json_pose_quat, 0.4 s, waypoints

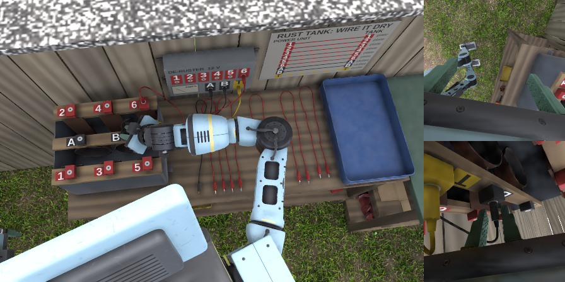R 591 -80 1011, 58 47 -67, -63 78 0, 22. L 356 318 1101, 0 -1 -100, 93 -36 0, 110. Base. Camera 123 -150 2075, 28 -15 -95, -45 -89 1
{"right": {"position": [0.591, -0.080, 1.011], "rotation": [0.383, -0.303, 0.862, 0.136], "gripper": 0.022}, "left": {"position": [0.356, 0.318, 1.101], "rotation": [0.003, 0.826, 0.564, -0.002], "gripper": 0.110}, "base": [0.000, 0.000, 0.000]}

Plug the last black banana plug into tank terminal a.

{"right": {"position": [0.542, -0.114, 1.086], "rotation": [0.281, -0.227, 0.924, 0.129]}, "left": {"position": [0.356, 0.317, 1.101]}}
